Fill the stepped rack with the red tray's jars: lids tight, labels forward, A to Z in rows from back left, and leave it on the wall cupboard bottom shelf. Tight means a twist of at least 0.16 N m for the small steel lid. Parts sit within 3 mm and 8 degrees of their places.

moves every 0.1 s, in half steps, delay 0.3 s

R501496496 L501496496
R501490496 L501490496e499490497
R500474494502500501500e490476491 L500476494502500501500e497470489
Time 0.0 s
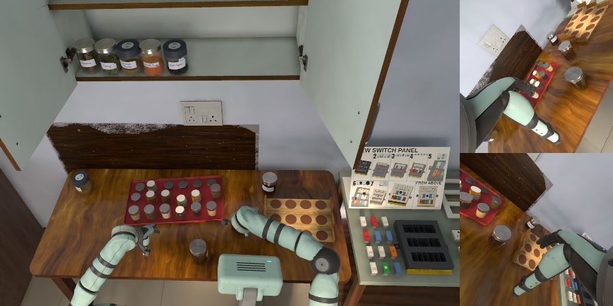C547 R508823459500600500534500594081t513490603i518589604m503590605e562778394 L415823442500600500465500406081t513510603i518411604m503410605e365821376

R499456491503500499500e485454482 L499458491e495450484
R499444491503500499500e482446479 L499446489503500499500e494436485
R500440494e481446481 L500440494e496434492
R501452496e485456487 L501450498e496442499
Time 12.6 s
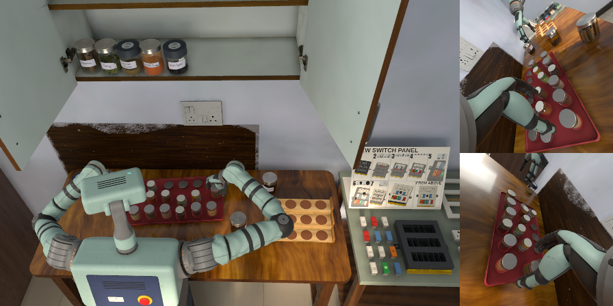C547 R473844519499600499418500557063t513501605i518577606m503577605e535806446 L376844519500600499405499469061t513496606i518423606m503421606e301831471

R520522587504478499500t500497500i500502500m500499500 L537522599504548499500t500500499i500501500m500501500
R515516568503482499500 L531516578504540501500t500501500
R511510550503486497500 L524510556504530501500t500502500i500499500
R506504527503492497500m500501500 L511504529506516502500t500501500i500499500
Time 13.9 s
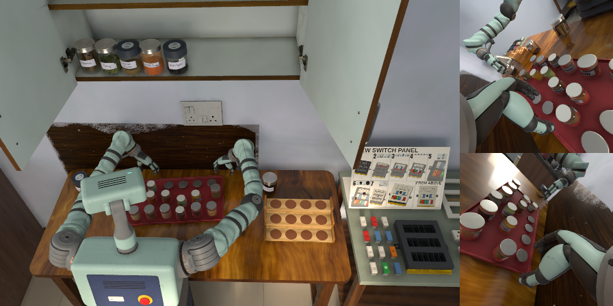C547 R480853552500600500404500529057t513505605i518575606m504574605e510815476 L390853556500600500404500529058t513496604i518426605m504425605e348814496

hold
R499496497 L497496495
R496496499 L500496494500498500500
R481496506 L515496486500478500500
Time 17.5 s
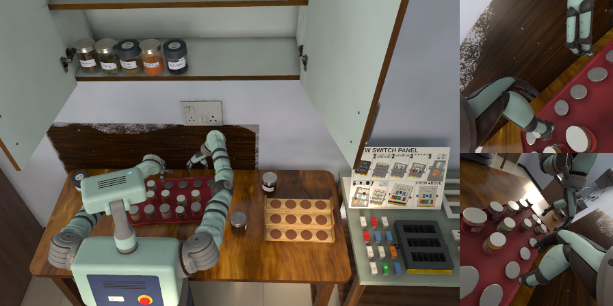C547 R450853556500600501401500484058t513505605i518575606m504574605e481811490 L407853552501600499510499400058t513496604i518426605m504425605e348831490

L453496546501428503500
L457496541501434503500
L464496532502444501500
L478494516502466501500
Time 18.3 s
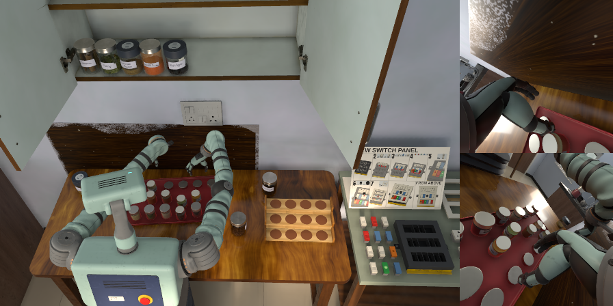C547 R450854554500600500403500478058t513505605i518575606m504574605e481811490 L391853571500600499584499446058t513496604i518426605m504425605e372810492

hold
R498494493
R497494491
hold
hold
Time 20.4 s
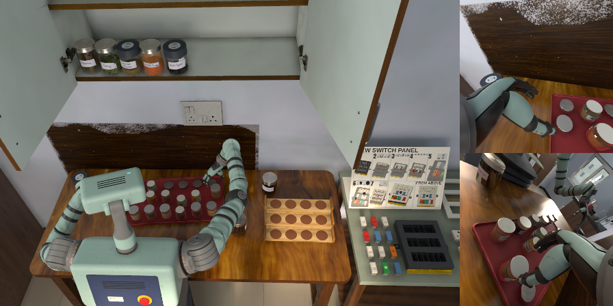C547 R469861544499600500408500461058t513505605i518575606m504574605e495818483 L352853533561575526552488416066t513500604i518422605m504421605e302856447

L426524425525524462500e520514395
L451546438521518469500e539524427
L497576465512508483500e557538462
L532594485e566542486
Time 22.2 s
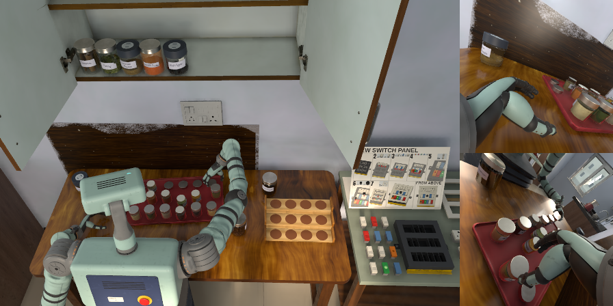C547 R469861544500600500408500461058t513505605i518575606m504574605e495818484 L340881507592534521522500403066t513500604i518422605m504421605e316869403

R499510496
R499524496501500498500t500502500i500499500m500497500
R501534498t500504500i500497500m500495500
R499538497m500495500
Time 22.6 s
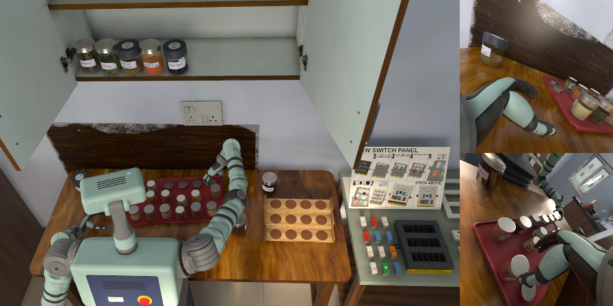C547 R469861544500600500408500461058t513505605i518575606m504574605e494818484 L340881507592534521522500403066t513500604i518422605m504421605e316869403

R499532496t500504500i500496500m500495500
R499522496t500504500i500497500m500495500
R499510496t500504500i500496500m500495500
Rt500504500i500496500m500495500
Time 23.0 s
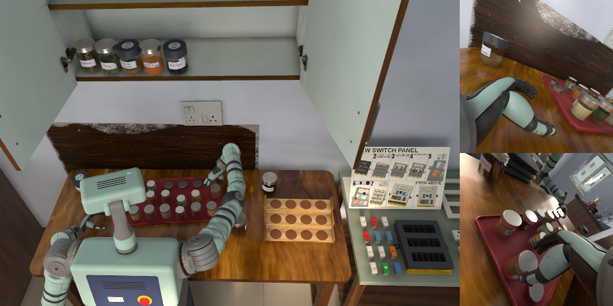C547 R469870544500600500408500461051t513508605i518572606m504570605e492821484 L340881507592534521522500403066t513500604i518422605m504421605e316869403

Rt500499500i500496500m500499500
Ri500495500
Ri500495500
Rt500501500i500499500
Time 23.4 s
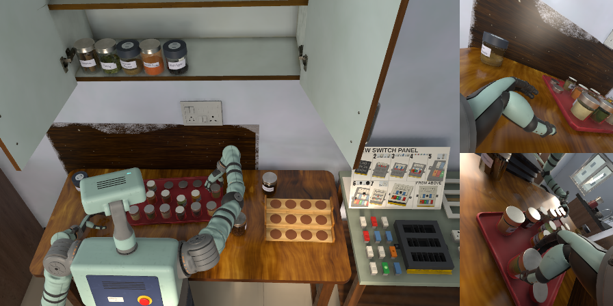C547 R469872544500600500408500461044t513510605i518567606m504566606e491822484 L340881507592534521522500403066t513500604i518422605m504421605e316869403

Rt500507499i500498499m500498499
Rt501512499i500495499m500496499
R501494498t501514498i500493498m500495499
R501478498i500492499
R499458496500498500500i500491499m500494499
R499430496500490500500
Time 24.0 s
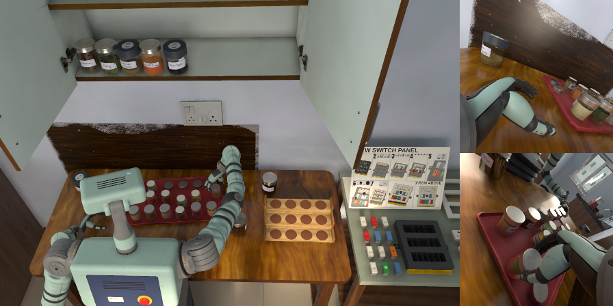C547 R469873544500600500408500461042t513511604i518565605m504565605e491822484 L340881507592534521522500403066t513500604i518422605m504421605e316869403

R494406494500482500500
R469404479500478500500
R439418463500474500500
R414450448499470502500
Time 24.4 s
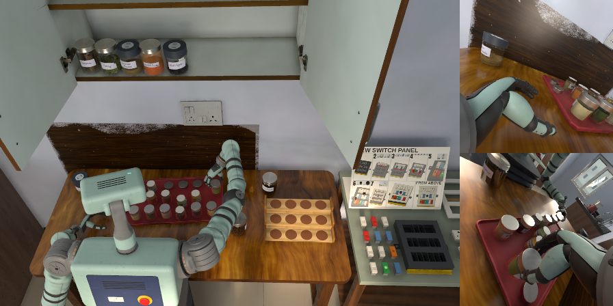C547 R469861544500600500410500456040t513511604i518564605m503564605e492819484 L340881507592534521522500403066t513500604i518422605m504421605e316869403

R394482440497470501500t501513499m500498500
R385496435497470501500
R381496433497470501500
R383496434497472501500
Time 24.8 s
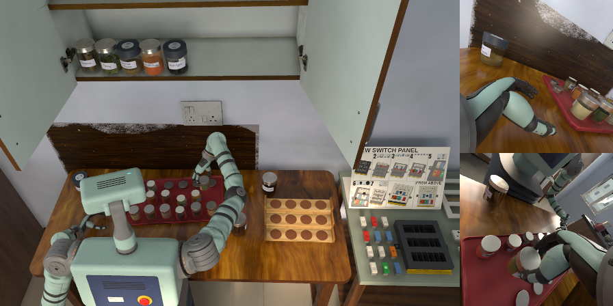C547 R454847536501600501421501439040t513511604i518565605m503562605e494815485 L340881507592534521522500403066t513500604i518422605m504421605e316869403

R383496434499472502500
R383498432499470502500
R385496435497470501500
R390496438499472502500
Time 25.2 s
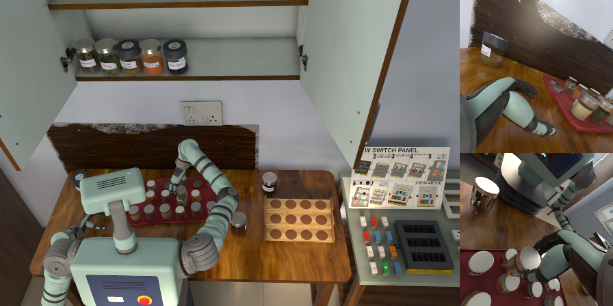C547 R428847522501600501436501423040t513512605i518565606m503563605e487818487 L340881507592534521522500403066t513500604i518422605m504421605e316869403

R397496441499474502500
R421496453499482502500
R446496465499488502500
R475496481
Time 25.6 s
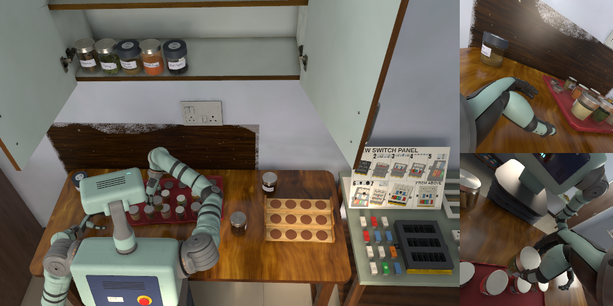C547 R403847508501600500455501411040t513512605i518565606m503563605e470819489 L340881507592534521522500403066t513500604i518422605m504421605e316869403

R494496494
hold
L501496498
hold
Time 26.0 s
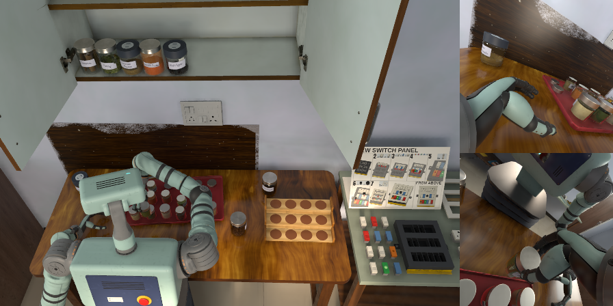C547 R393847502501600500462500407040t513512605i518565606m503563605e460818490 L340881507592534521522500403066t513500604i518422605m504421605e316869403

hold
hold
R504498499
hold
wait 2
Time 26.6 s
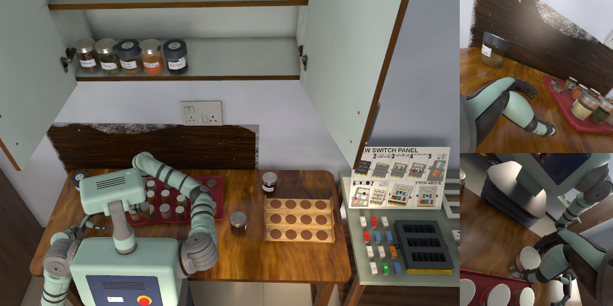C547 R393847502500600500462500407040t513512605i518565606m503563605e459818489 L340881507592534521522500403066t513500604i518422605m504421605e316869403

R503478497500502500500
R513460498500508500500
R546458500500526500500
R582462506500546500500e599510493
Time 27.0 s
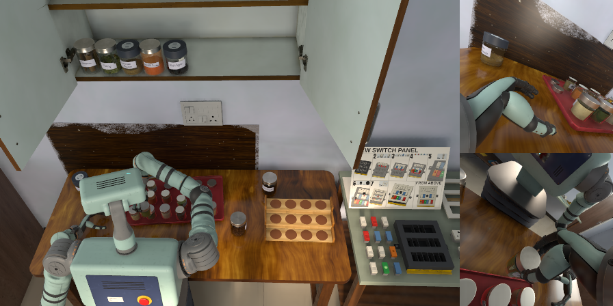C547 R393847502500600500462500408040t513512605i518565606m503563605e460818489 L340881507592534521522500403066t513500604i518422605m504421605e316869403

R613476510500566500500e630526476
R629490511500578500500e649530457
R633496510500580500500e648526439
R633498510498582499500i498490498m501497499e639516424
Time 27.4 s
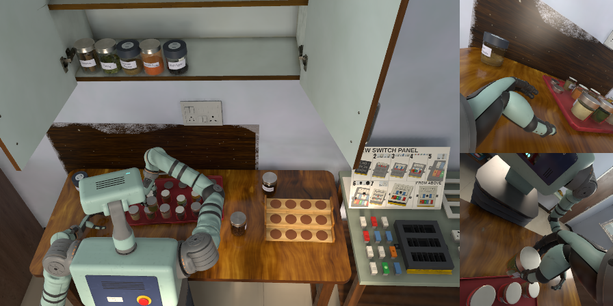C547 R405839504500600501439501421040t513512605i518565606m503563605e473817490 L340881507592534521522500403066t513500604i518422605m504421605e316869403

R633498510498582499500e626508411
R634496508498582499500
R633496510498582499500
R633496512500582500500
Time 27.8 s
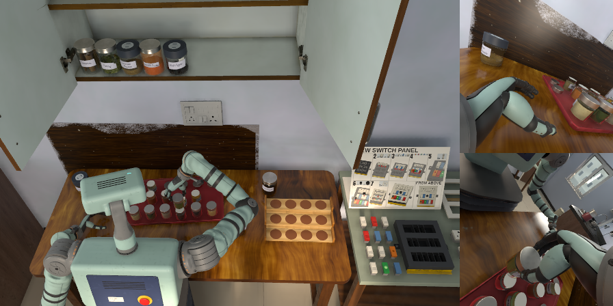C547 R435838507500600501404500472039t513512605i518565605m503562605e505822477 L340881507592534521522500403066t513500604i518422605m504421605e316869403

R633498510500582500500e571478395
R632498510500580500500e554474400
R631496512499580497500e543464407
R631496512499582497500e531462420
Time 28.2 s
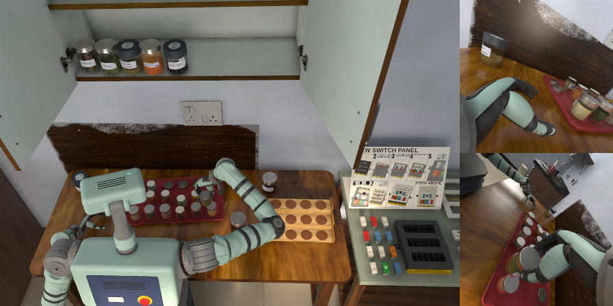C547 R461838509500600500404499528039t513512605i517565605m504562605e529820453 L340881507592534521522500403066t513500604i518422605m504421605e316869403

R632498510501582498500
R632496510501582498500
R631496512501582498500e510464457
R631498512500584500500e506472470
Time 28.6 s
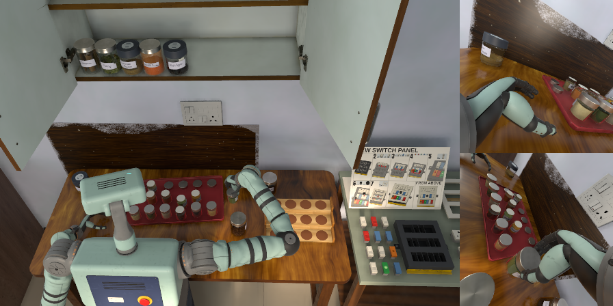C547 R491838512500600500439500579039t513512605i517565605m504562605e539812432 L340881507592534521522500403066t513500604i518422605m504421605e316869403

R632498510498584499500e503472484
R632496510499582497500
R629496511501580498500
R621496508501574498500
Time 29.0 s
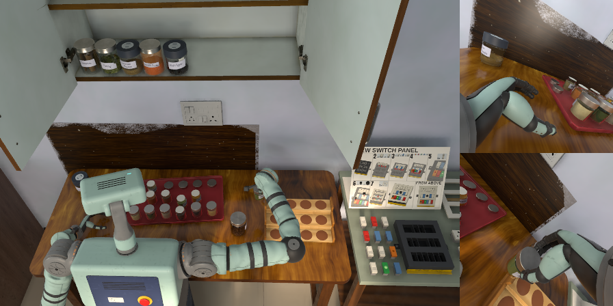C547 R524838515499600500505500600039t513512605i517565605m504562605e542804421 L340881507592534521522500403066t513500604i518422605m504421605e316869403

R595498506499556497500
R565498502499536497500
R534498501501518498500
Rt500513498i500491499
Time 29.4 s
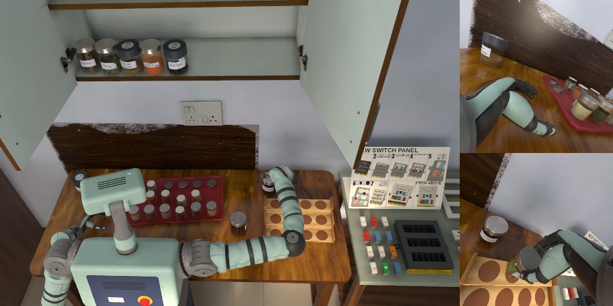C547 R551838518499600500558500582039t513512605i517565605m504562605e541798423 L340881507592534521522500403066t513500604i518422605m504421605e316869403

hold
hold
hold
R499496497501500498500
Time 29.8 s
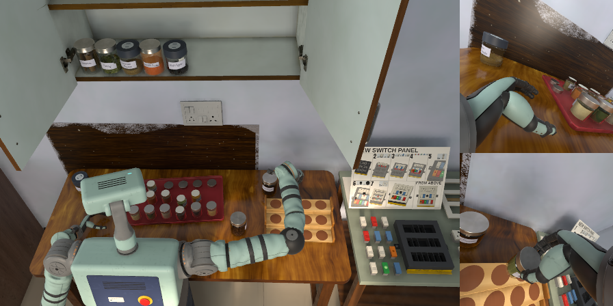C547 R557838518499600500567500574040t513512605i517565605m504562605e541799426 L340881507592534521522500403066t513500604i518422605m504421605e316869403

R497496497
hold
hold
hold
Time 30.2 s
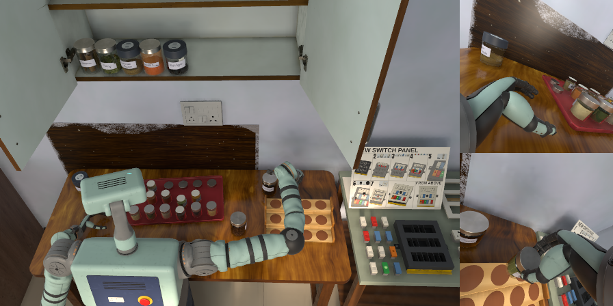C547 R557838518500600501567500574039t513512605i517565605m504563605e541799426 L340881507592534521522500403066t513500604i518422605m504421605e316869403

R496512492500514500500
R496532488500530500500
R497550489500544500500
R499560491500552500500
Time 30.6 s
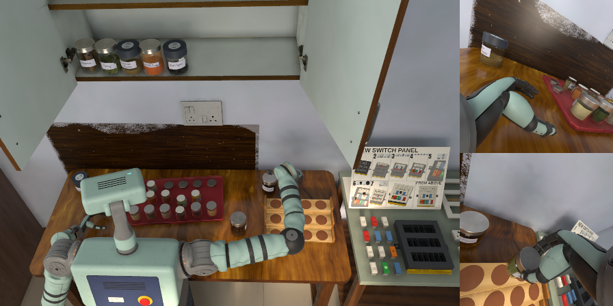C547 R557838518500600501567499574039t512512605i517565605m504563605e541799426 L340881507592534521522500403066t513500604i518422605m504421605e316869403

R497552495500536500500
R499538496500516500500t500509499i500493499m500498500
R499526496t500503500i500498500m500499500
R497518495t500499500i500501500m500501500
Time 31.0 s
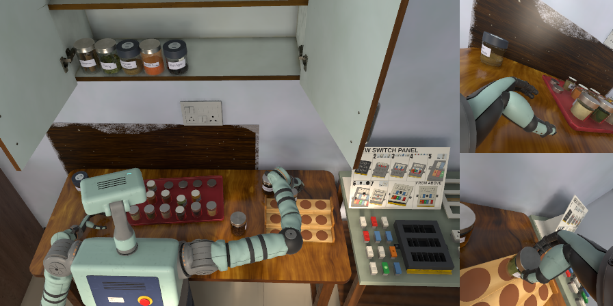C547 R557851516500600500588500547039t512512605i517565606m504563605e540804429 L340881507592534521522500403066t513500604i518422605m504421605e316869403

R497508497t500499500i500501500m500501500
Rt500498500i500502500m500502500
Rt500498500i500503500m500503500
Rt501495500i500505500m500507500
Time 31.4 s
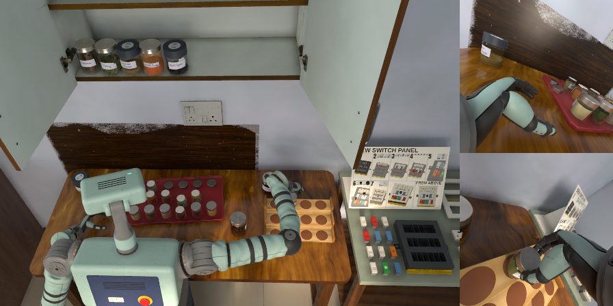C547 R557857516500600500590500543042t512510605i518566606m504564605e540808430 L340881507592534521522500403066t513500604i518422605m504421605e316869403

Rt501493500i500507500m500509500
Rt501496500
Rt500498500
hold
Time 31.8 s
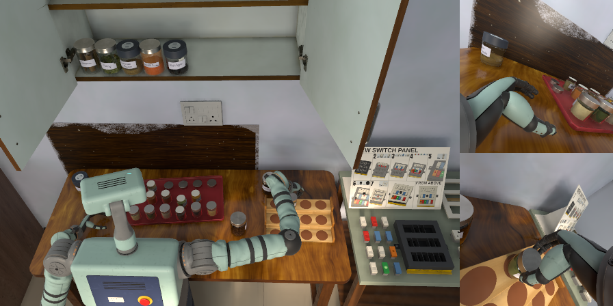C547 R557857516500600500590500544048t512508605i518569606m504567605e540809430 L340881507592534521522500403066t513500604i518422605m504421605e316869403

Rt500503500i500499500m500497500
R498496499t500505500i500497500m500495500
R496496501m500495500
R496496501t500504500i500496500m500495500
Rt500504500i500496500m500495500
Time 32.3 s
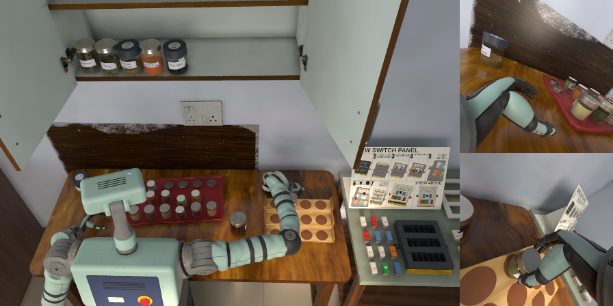C547 R557857516500600500590500544057t513504605i518574606m504574605e540809430 L340881507592534521522500403066t513500604i518422605m504421605e316869403

Rt500504500i500496500m500495500
Rt500504500i500496500m500495500
Rt500499500i500495500m500500499
Ri500495500
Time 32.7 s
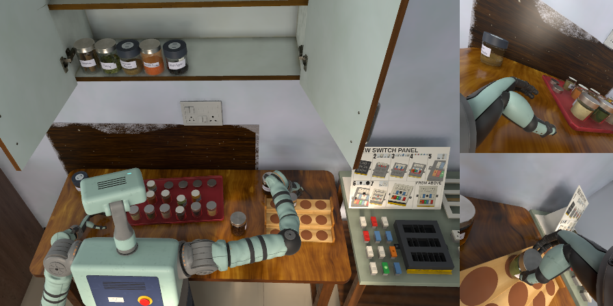C547 R556857517500600500590500544045t513510605i518569606m504566605e540809431 L340881507592534521522500403066t513500604i518422605m504421605e316869403

Rt499500500i500499500m500499500
Rt500507499i500498499m500497500
Rt501512499i500495499m500496500
Rt501514498i500493499m500495499
R499492497
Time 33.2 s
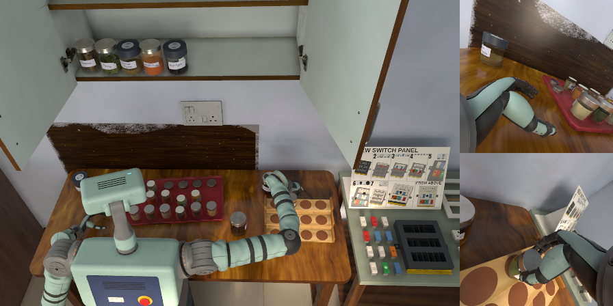C547 R556857517500600500590500544044t513509605i518565606m504566605e540809431 L340881507592534521522500403066t513500604i518422605m504421605e316869403

R498490499500498500500t501513498i500492499m500494499
R499492502500496500500i499491499
R499496504500496500500t500509499i499493499m500495499
R497498501500496500500t500503500i500498500m500499500
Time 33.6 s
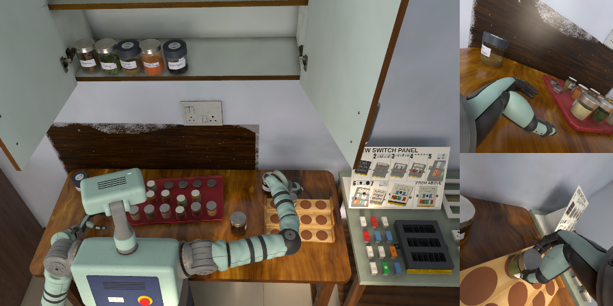C547 R556857517500600500590500544041t513512604i518565605m503565605e540809431 L340881507592534521522500403066t513500604i518422605m504421605e316869403

R498500499t500499500i500501500m500501500
Ri500502500m500502500
Rt500499500i500503500m500503500
Rt500498500i500503500m500503500
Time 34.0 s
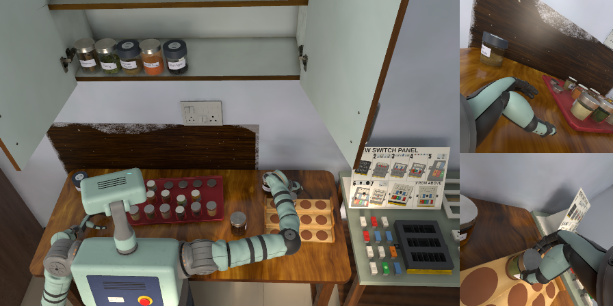C547 R556857517500600500589500546042t513511604i518565605m503565605e540809431 L340881507592534521522500403066t513500604i518422605m504421605e316869403

Rt500495500i500506500m500506500
Rt500494500i500506500m500507500
Rt500496500i500505500
hold
